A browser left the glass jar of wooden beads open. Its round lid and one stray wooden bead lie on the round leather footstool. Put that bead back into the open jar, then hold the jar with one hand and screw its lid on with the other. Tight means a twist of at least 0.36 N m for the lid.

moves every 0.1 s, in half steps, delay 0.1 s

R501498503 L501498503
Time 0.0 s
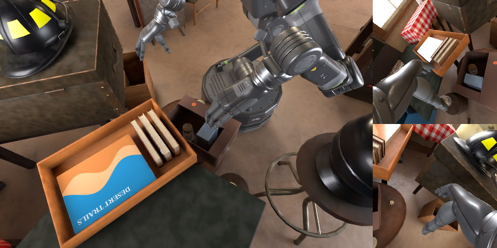C560 R463635414500600500403500476096t515488623i521606624m504606625r487607622l472604602e464561492 L528616324500600500597500524096t515512623i521394624m504394625r487393622l472396602e610613350

hold
Ri501500500r500489501l500498501
Ri502500500m501500500r500458494l502476507 L502496501
Rm502500500r502437467l506446496
Rm502500500r503452448l507440467
Ri501500500l505464455
Rl501491466
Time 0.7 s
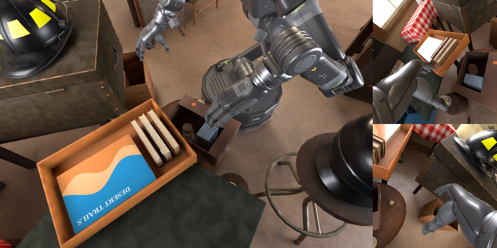C560 R463635414500600500403500476096t515488623i523606624m506606625r490540579l478540584e464561492 L528616324500600500597500524096t515512623i521394624m504394625r487393622l472396602e610613350

Rl500501485
Rr500500498l500501496
R502506501r500500496l500501498 L501506503e499508502
R502524501r500501497e489532496 L499522502e490530501
R502546501501500498500r500500498e478560494 L499542502501500498500e483554502
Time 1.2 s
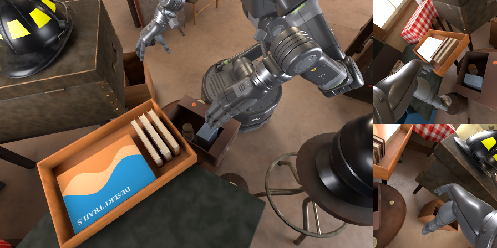C560 R463636414500600500403500476096t515488623i524605624m506606625r490540568l478539560e463563491 L528617324500600500597500524096t515512623i521394624m504394625r487393622l472396602e610615351

R499558502r500500499e474574494 L499554502e482568503
R499556502e472572493 L499554502e483570506
R502546501e474566494 L503548502e485566505
R503530502e474556494 L503532502e482560499
R502510501499500502500e481534496 L505514503499500502500e485542494
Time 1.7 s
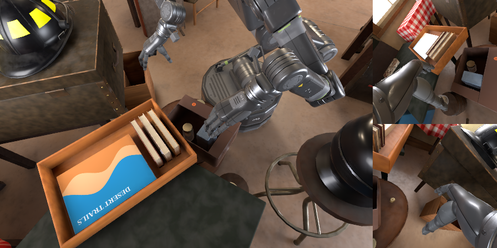C560 R463650414501600501403501476096t515488623i524605624m506606625r490540566l478539560e456580490 L527631324501600501597499524096t515512623i521394624m504394625r487393622l472396602e606631352

R502494501 L503498502
R502490501499500502500
hold
L501500503500500500500
L499500502
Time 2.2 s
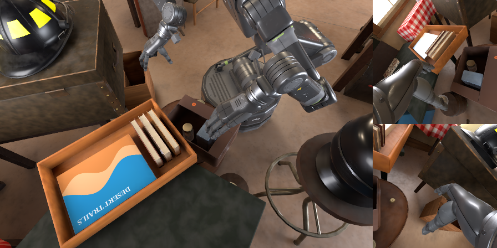C560 R463650414500600500403500476096t515488623i524605624m506606625r490540566l478539560e455581490 L528631324500600500597500524096t515512623i521394624m504394625r487393622l472396602e605633351

R500502500t500503501i500494501m500497500 L499496502500498500500
R502506497500496500500t500509501i500488501m500491500 L502482501503490502500
R501516491500490500500t500512501i500486500m500488500 L504470498509478505500
R501532482499482497500t500512500i500489500m500488500 L508472491514458508500
R499544474500476496500t500511500i500488500m500488500 L514490485515440511500
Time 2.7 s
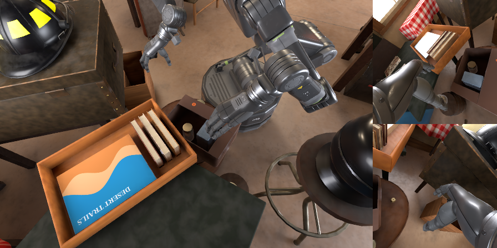C560 R463652413500600500404500472080t515499624i524591625m506596625r490540566l478539560e455583489 L528628324498600504594501533096t515512623i521394624m504394625r487393622l472396602e604633350

R500552468500472496500t500512500i500494500m500488500 L518524481511426513500
R500554465500470496500t500507500i500495500m500489500 L522558478505420512500
R500556465499470497500t500505500i500496500m500495500 L523588476501418510500
R500554465499470497500t500504500m500497500 L523604476497418510500
R500554465499470497500t500504500m500498500r500500499l501500499e506558494 L525616473497420512500
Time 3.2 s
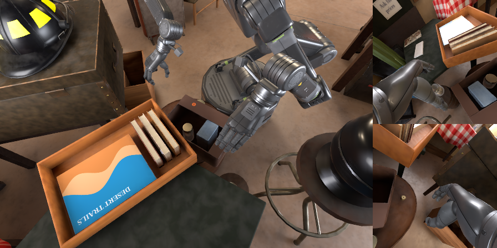C560 R463666404504600502414504450054t515511624i524580625m506581625r490540566l478539560e456591486 L532640318484599504556505583096t515512623i521394624m504394625r487393622l472396602e608644366

R500554465499468497500t500512499i500495500m500493499r500500497l501500498e507580500 L530620469499422518500
R502556464498468499500t500502500i500498500m500498500r499500500l501500500e512592503 L536624463501424531500
R502554464498468499500t500498500i500501500m500502500r500500501l500500501e517588498 L538624459502430540500e466564638
R503552463497468501500e524584495 L540616459503442555500e473542630
R502554462498466503500e527582493 L543606458499456564500e475528615
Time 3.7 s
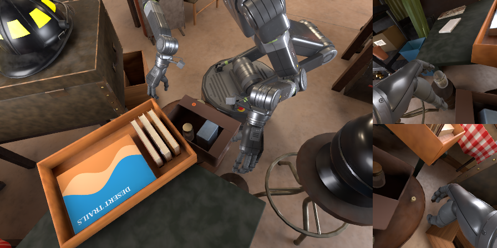C560 R463679395505600503430506429047t515516624i524578625m506578625r490540566l479539560e459611486 L539669309463592490494509599096t515512623i521394624m504394625r487393622l472396602e603659396

R503554463497466505500e531578490 L542592460494466570500e475518594
R503552463495466504500e535572488 L539582460491474571500
R503552463495468504500e538568487 L532572461487478569500
R504552465495468504500e540562484 L527564462484480563500
R503550471495472504500e538552483 L515554467485480549500
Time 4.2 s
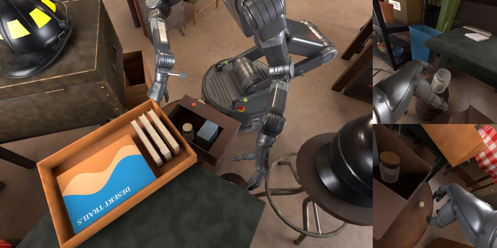C560 R464693386502600502453502412050t515515624i524579625m506579625r490540566l479539560e467628483 L545689299423558472468502595096t515512623i521394624m504394625r487393622l472396602e602660409

R501542478496478502500e528532484 L506542474488482537500
R503532488497486501500 L497528482493488524500
R500520496499492502500 L494518487495492513500
R500508500 L493506492
hold
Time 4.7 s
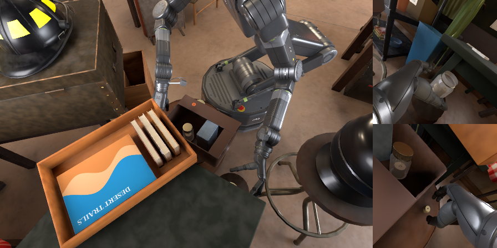C560 R464702381500600500466500406050t515515624i524579625m506579625r490540566l479539560e471632480 L545697293415535460457500590096t515512623i521394624m504394625r487393622l472396602e604659403

hold
hold
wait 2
R502496501 L501494503
R501494503
hold
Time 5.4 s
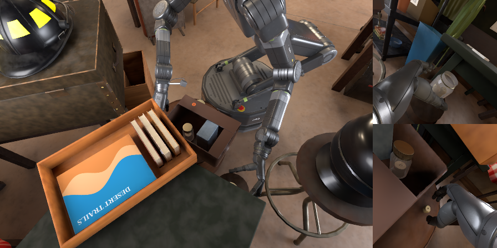C560 R464702381500600500466500406050t515515624i524579625m506579625r490540566l479539560e471632480 L545696293416535460457500590096t515512623i521394624m504394625r487393622l472396602e604659404

R501496503
hold
hold
R503512499t500504500i500497500m500497500 L486506492t500497501i500503501m500503500r500503500l500502501
R504526498t500505500i500495500m500495500 L472516481502500501500t500496501i500505501m500505500r500505500l500503502
R504540498498500499500m500495500 L457522475t500495501m500505500r500505500
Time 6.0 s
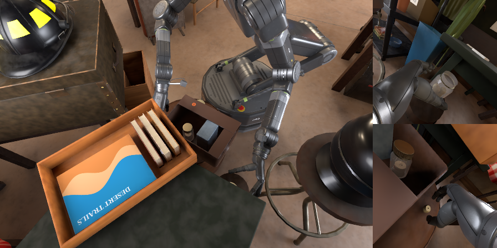C560 R464704381500600500466500406044t515518624i524576625m506577625r490540566l479539560e472633480 L542698291415535460457500590096t515510624i521398625m504397625r488396622l472397603e601660402

R503540499t500504500m500498500l500500499 L457522475t500495500i500506500m500505500r500505500
R502530501t500501500m500499500l500499500 L464514482t500494500i500505500m500505500r500505500l500503502
R502518501t500504500i500497500m500497500r500500499l500500499 L477508489t500495500i500505500m500505500r500505500l500504502
R502508501t500499500i500499500m500499500r499500500l501500500 L489502496t500494500i500505500m500505500r500505500
Lt500494500i500505500m500505500r500505500l500502501
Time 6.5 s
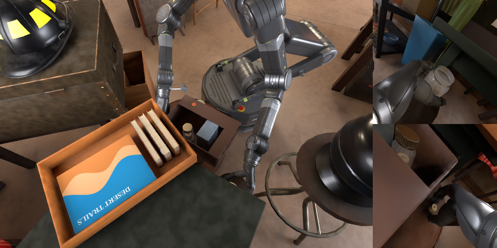C560 R465711381500600500466500406036t515522624i524573625m506573625r490540566l479539559e475636478 L535702287415535460457500590080t515501624i521406625m504405625r488404622l472402606e594664397

Ri500501500m500501500l500500501 Lt500494500i500505500m500505500r500505500l501502501
Lt500494500i500505500m500505500r500505500l501502501
Rt500498500i500501500r501500500 Lt500495500i500505500m500505500r500505500l500503501
Rt500497500 Lt500495500i500501500m500505500r500505500l500504502
Rt500501500i500498500m500498500 Lt499500500m500505500r500505500l500502501
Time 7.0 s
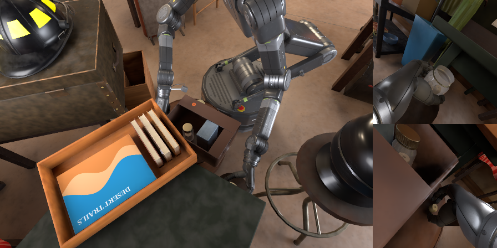C560 R465711381500600500466500406038t515521624i524573625m506573625r490540566l478539560e475636478 L535702287416535460457500590067t515494624i521412625m504412625r488412621l472406607e594664397

Rt500504500i500495500m500495500 Lt500495500i500503500m500501500r500501500l500505502
Lt500486500i500507500m500502500r500501500l500508501
Ri500495500m500495500 Lt501478499i500510500m500503500r500502500
Rt500504500i500495500m500495500 Lt501478498i500510500m500505499
Ri500495500m500495500 Lt501478498i500512500m500506499l500501500
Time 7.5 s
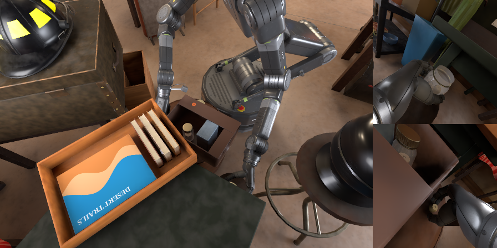C560 R465711381500600500466500406029t515523624i524567626m506566625r490540566l479539560e475636478 L534702287416535460457500590065t515492625i521413625m504412625r488412622l472415609e594664397

Rt500504500i500495500m500495500
Rt500505500i500494500m500495500
Ri500494500m500495500
Rt500506500i500494500m500495500
Rt500503499i500498499m500499499
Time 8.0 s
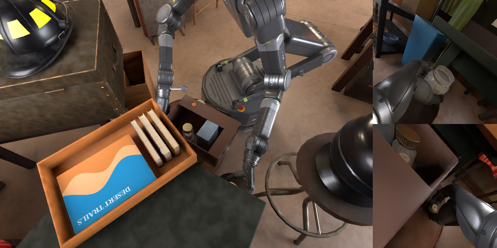C560 R465711381500600499466500406020t515526625i524560626m506560626r490540566l479539560e475636478 L535702287416535460457500590064t515492625i521413625m504412625r488412622l472416609e594664397

Rt501508498i499497498m500498498r500500498l500500498
Rt501509497i499497498r500500497l501500497
Rt501509498i499496499m500497499
Rr500500497l501500497
Rr500500497
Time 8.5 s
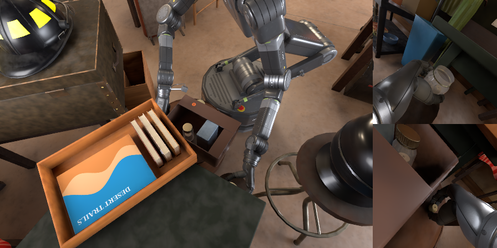C560 R465711381500600500466500406018t515527624i524560625m506560625r491540563l479539557e475636478 L535702287416535460457500590064t515492625i521413625m504412625r488412622l472416609e594664397

hold
Rr499500497l500500498
R501496503 L501492503
R501490503 L504482505500504500500
R501478503r500501499l500501499 L508464514500508500500
R501464503497502501500 L516446528500512500500
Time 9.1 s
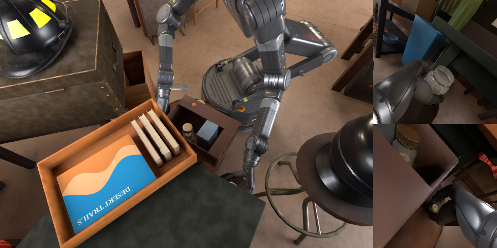C560 R465710381500600500466500406018t515527624i524560626m506560625r490540559l479539554e474636479 L535701288415536461458500591064t515492625i521413625m504412625r487412622l472416609e596663398

R504448505497504501500 L524428546499514502500
R508436507497504501500t500508499r500501499l500501499 L533412566499518502500
R508426507496506500500 L539404580500518500500
R509424508496506500500 L541402589500518500500
R508424510496506500500 L533404594499522502500
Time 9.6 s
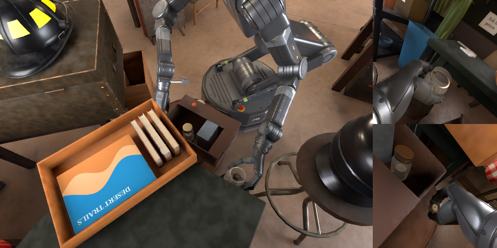C560 R466697382500600497462497407018t515527625i524560626m506560625r490541558l478541552e469631484 L542682302411536472470499595064t514492625i521413626m504412625r487413622l472416609e615650409

R511424509496506500500e483484518 L521408598499528502500
R511422509496506500500e485484517 L500418604499536502500
R512422507494506499500 L476430609500544500500
R509422508496506500500 L450446610502554501500
R512424507496506500500 L429462607502560501500
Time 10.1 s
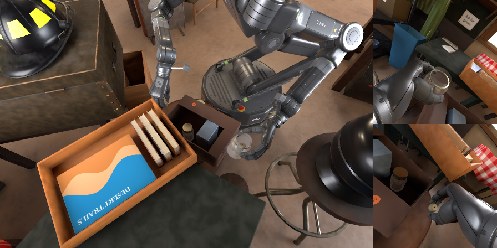C560 R468678384500600492457493410018t515527625i524560626m506560625r490541558l478541552e465626488 L542662327407536498497500600064t514492625i521413626m504412625r487413622l472416609e640607393

R518424506496506500500 L414476600502562501500
R520424502496506500500 L403484594499562502500t503479498i499512500r500503500e461468376
R523424500e487464490 L395490589499564502500e445498373
R528426496498504499500e485448482 L392496583499564502500e425508363
R535430492498504499500e485434475 L391500580500564500500e398506353
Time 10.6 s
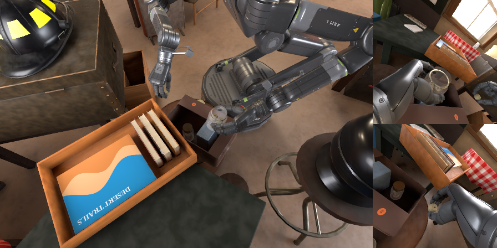C560 R472660384500599489453491412018t515527625i524560626m506560625r490541558l478541552e461618487 L520658352418535545548500588064t515492625i521413626m504412625r487413622l472416609e630598362

R539434488e489430468 L391502580498562499500e375504353
R545438482e497442461 L399504573498558499500e364504372
R551446476501500498500e507454453 L417506563498550499500e369502398
R556456472504498498500e512448447 L440508544498538499500
R558462469e517448443 L462506529499526502500
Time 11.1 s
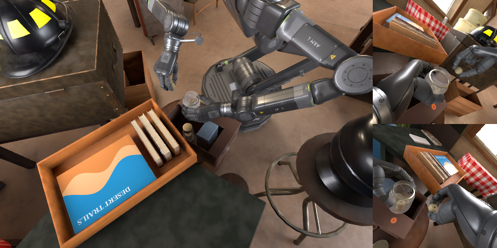C560 R483646380501599489452491413018t515527625i524560626m506560625r490541558l478541552e461604477 L497660371448535578583499556064t515492625i520412626m504412625r487413622l472416609e601598333

R555474470503498499500 L482504515499514502500
R547494474503498499500
R532506484
R517512494
R505510499
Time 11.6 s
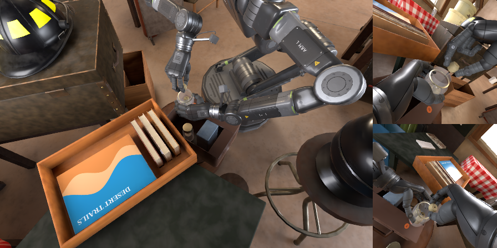C560 R494643374501600492453493412018t515527625i524560626m506560625r490541558l478541552e465600469 L494662373455535582588500548064t515492625i520412626m504412625r487413622l472416609e595598330

hold
hold
hold
L507498504498502499500
L513498510496504500500
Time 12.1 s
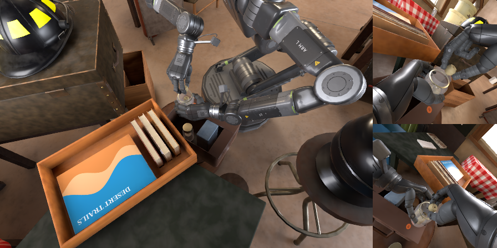C560 R494645373501600492453493412018t515527625i524560626m506560625r490541558l478541552e465601469 L494662373455536582588500548064t515492625i520412626m504412625r487413622l472416609e595598330

L523498516490506497500
L531500523486510496500e525496512
L536506526486510496500e529500514
L536512526487510499500e521504512
L528514519489508498500t501479498i500513499r501503500e512502507
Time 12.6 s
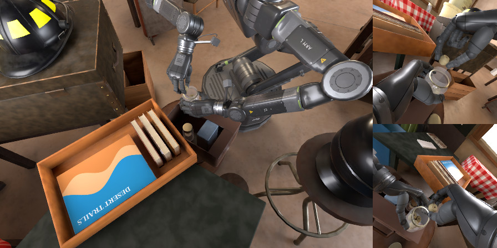C560 R494645373501600492453493412018t515527625i524560626m506560625r490541558l478541552e465601469 L501664378462545581591502542064t515492625i520412626m504412625r487413622l472416609e601597333

L518516513494506499500
L509514508496504500500
L505510503
L502504501
hold
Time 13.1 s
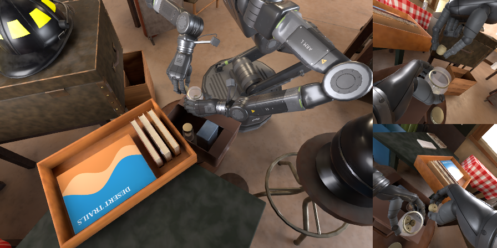C560 R494645373501600492453493412018t515527625i524560626m506560625r490541558l478541552e465601469 L504667380464548580592503539064t515492625i521413625m504412625r488414622l472416609e601598334

hold
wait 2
L502500501
hold
hold
L502496501
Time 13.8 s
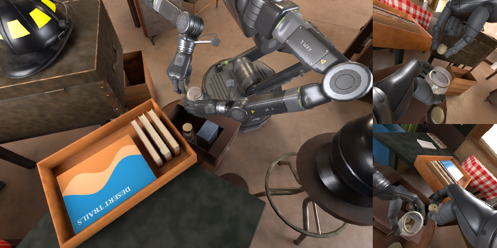C560 R494645373501600492453493412018t515527625i524560626m506560625r490541558l478541552e465600469 L504668380464548580592504539064t516492625i521413625m504413625r488414622l472416609e601599333

Lt499479498
hold
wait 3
L499498502t500487499i500507500m500503500r500501500
L499500502502500501500t500498500i500501500m500501500
L499502502506500501500t500501500i500499500m500499500r500499500l500499500
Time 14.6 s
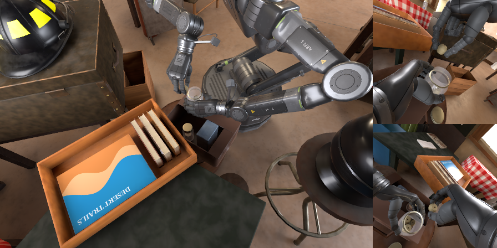C560 R494645373501600492453493412018t515527625i524560626m506560625r490541558l478541552e465600469 L503668380464547580592503539066t516493624i521412625m504412625r488414622l472416609e601599333

L499504502511502502500t500501500i500498500m500498500r500498500l500498500
L499508502515502502500t500501500i500498500m500497500r500497500l500498500
L498508499515502502500t500502500i500497500m500497500r500497500
L498506499513502501500t499507500i500495500m500495500r500494500l501495499
L500504500509502501500t499507500l501493499
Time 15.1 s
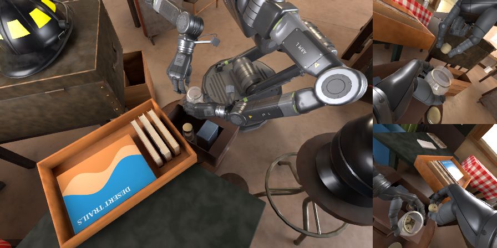C560 R494645373501600492453493412018t515527625i524560626m506560625r490541558l478541552e465601469 L503669380465538586593500538075t516497625i521408625m504408625r488409622l472412609e595600331

Lt499504500
L502498501502500501500l499496498
Lt500499500
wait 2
Lt500496500i500505500m500505500r500505500l500506501
Lt500496500l500506501
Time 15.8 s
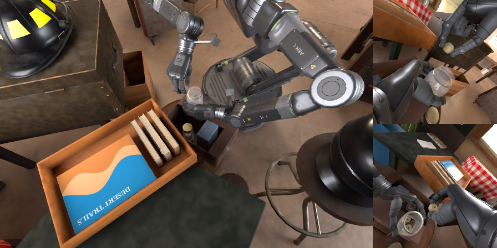C560 R494645373501600492453493412018t515527625i524560626m506560625r490541558l478541552e465600469 L503670380465536587593500537080t515500625i521406625m504406625r488406622l473408608e594600330

Rt499509498r500501500 Lt500496500i500505500m500505500r500505500l500504500
Lt500496500i500505500m500505500r500505500l499499499
Lt500496500i500505500m500505500r500505500l499497498
Lt500499500i500505500m500505500r500505500
Lt500495500i500503500m500501500r500501500l499492498
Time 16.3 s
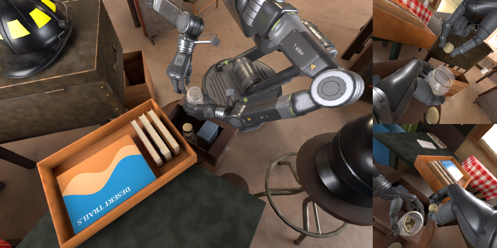C560 R494645373501600492453493412018t514527625i524560626m506560625r490542558l478541552e465600469 L503670380465536587593500537067t515496624i521414625m504414625r488414622l474418611e594600330

Lt501478499i500510500m500504500r500502500l499493498
Lt502464495i500516499m500507499r500504500
Rt501508498 Lt502461493i499519498m500510498r500505500l500499500
L499492502t502461492i499522497m500512498l500502501
L499486502
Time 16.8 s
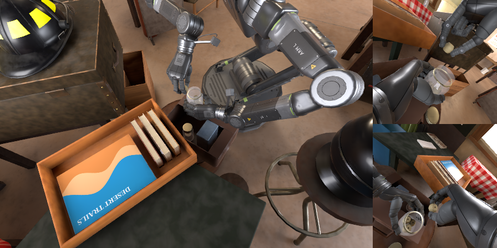C560 R494645373501600492453493412018t514527625i524560626m506560625r490542558l478541552e465601469 L503670380465536587593500537063t516493625i521414625m504414625r487415622l473411609e594600330

L493476496500498500500l500501500
L484464488500494500500t501462492l500499500
L472462481500490500500
L465468477500490500500
L466480478500490500500
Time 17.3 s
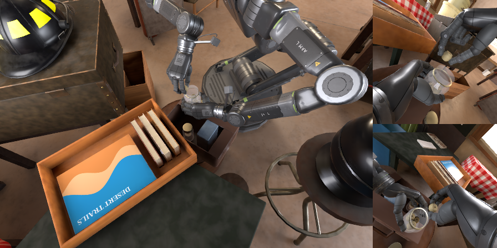C560 R494645373501600492453493412018t514527624i524560626m506560625r490542558l478541552e465600469 L499664377461536585591500541063t516492625i520414625m503414625r487415622l473413610e596598331

L475488483
L486492492499496502500
hold
L500496500
Rt502508498
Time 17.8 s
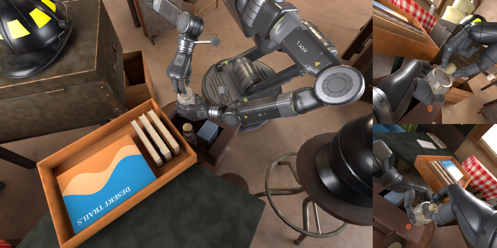C560 R494645373501600492453493412018t514527624i524560626m506560625r490542558l478541552e465600469 L494662374458536583589500545063t515492625i520415625m503414625r487414622l473413610e595599331

hold
Ri500497499
Rt501504500i500503501m500499500
Rt500492502i501517503m500507502r500494509l502497504
Rt500477502i501530502m500528503r499504543l503494525
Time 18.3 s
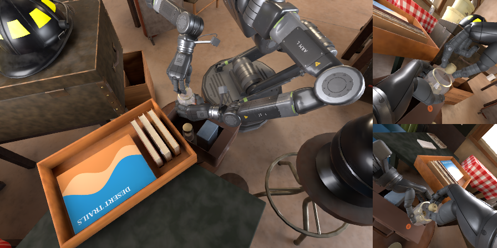C560 R494645373501600492453493412020t516527625i524563627m506561626r490542558l478541552e465600469 L494662374458536583589500545063t515492625i520415625m503414625r487414622l473413610e595599331

Rt499463498i499536498m498541500r496540562l500513549
Ri497522497r498567548l492550548
Rt500483497i496514496m498515498r498558518l491567521
Rm499508498r499529500l495544501
Rr500510498l499520494
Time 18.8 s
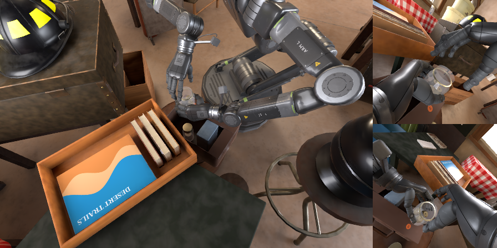C560 R494645373501600492453493412096t515489623i522603625m504602626r487601623l472592607e465600469 L494662374458536583589500545063t515492625i520415625m503414625r487414622l473413610e595599331

Rm500503499l500506497 Lt500462492m501512498
R499494506500504500500t500504501i500493501m500496500r500496500l500498501
R494486515501510498500t500507501i500492501
R482494536502524492500m500495500r500495500
R467522564505540487500m500495500r500496500
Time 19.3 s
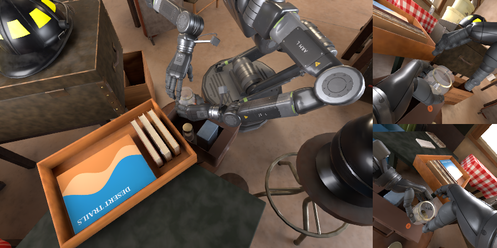C560 R493643375502600492449494414091t516494624i521598625m504602625r487602622l472598606e464600470 L494662373458536583589500545063t514493624i520415625m504414625r487414622l473413610e595599331

R464554586509552480500t499504501i500498501m500499500
R475572594511556477500t499500500i500501500m500498500
R493580595512554472500i500501500
R509584596512550468500e496574558
R518586596510546467500 Lt503461492
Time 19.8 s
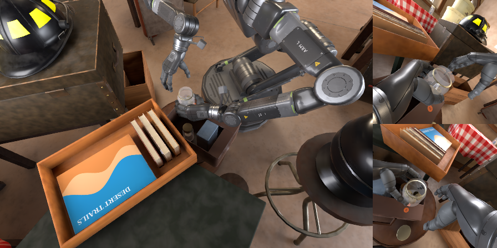C560 R488658396518598496419513443088t515496624i521598625m504598625r487598622l472597606e460613483 L494662374458536583589500545063t514493624i520415625m504414625r487414622l473413610e595599331

R523586595509544466500
R528586595507544465500
R532586593503542463500
R535588590501542466500
R539592583499542469500
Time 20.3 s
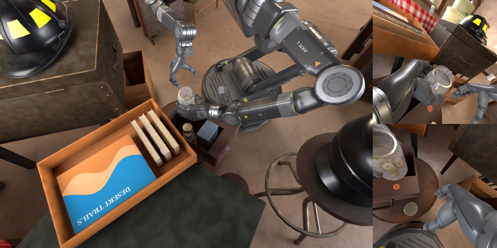C560 R495679418545589489412541477088t515495624i521598625m504598625r487598622l472597606e463631504 L494662374458536583589500545063t514493624i520415625m504414625r487414622l473413610e595599331

R546594557504542486500
R550588510511538509500
R548566454521526535500e561552383
R538534404528510556500e584544324
R527510386528498563500e605532320
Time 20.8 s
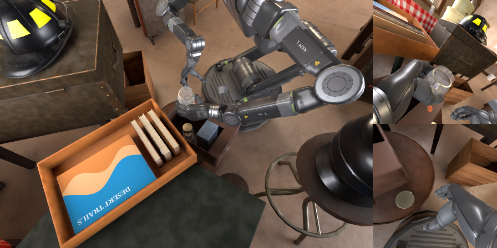C560 R505700421536592483408538507088t515495624i521598625m504598625r487598622l472597606e477645493 L494662374458536583589500545063t514493624i520415625m504414625r487414622l473413610e595599331

R523506393525496556500e609518346
R516508421519496543500
R508512454510496527500
R502510480505498512500
Lt504461492
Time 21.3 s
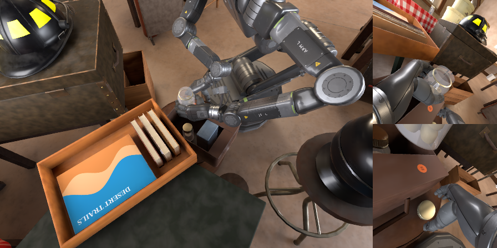C560 R508703402501600499400501508088t515495624i521598625m504598625r487598622l472597606e494647469 L494662373458536583589500545063t514493624i520415625m504414625r487414622l473413610e595599331

hold
hold
R499510502t500503500i500497500m500497500r500498500l500497501
R501520503499500502500t500505500i500495500m500495500r500495500l500495502
R501530503t500505500i500495500m500495500l500495502
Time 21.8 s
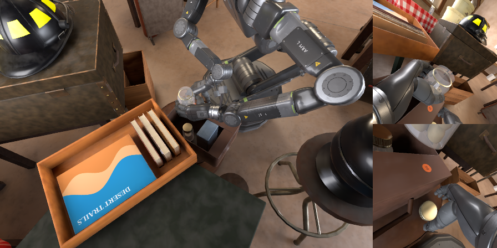C560 R508705402500600500400500508084t515497624i521596625m504596625r487597622l473594607e495647469 L494662374458536583589500545063t515493624i520415625m504414625r487414622l473413610e595599331

R502530501t500505500i500495500m500495500r500495500l500494501
R502524501t500505500i500495500m500495500r500495500l500496500
R502514501t500505500i500495500m500495500r500495500l499498500
Rt500505500i500495500m500495500r500495500l499502499
R500500500t500505500i500495500m500495500r500495500l499503498
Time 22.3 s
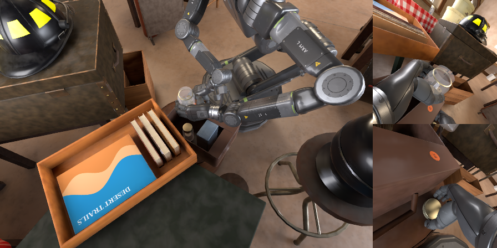C560 R508711402499600500400500508068t515505624i521588625m504589625r487589622l473583611e497648468 L494662373458536583589500545063t515493624i520415625m504414625r487414622l473413610e595599331

Rt500504500i500495500m500495500r500495500l499503498
Rt500505500i500495500m500495500r500495500l499507498
R501500503i500495500m500495500r500495500l499508498
Rt500505500i500495500m500495500r500495500
Rt501500500i501500500m500495500r500495500
